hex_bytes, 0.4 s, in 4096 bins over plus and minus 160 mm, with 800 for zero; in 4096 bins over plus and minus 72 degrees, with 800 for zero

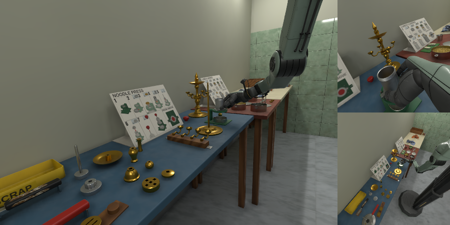R 319 255 1114, -80 60 1, 1 -1 100, 28, tips 24 27 148, 19 93 148, 8 54 76, -14 51 67. Base. Camera 357, -2 23 97, 100 8 0

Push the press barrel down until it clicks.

7CC7CB8197FB7FF806E51800800800800800800800800800800800800800800800
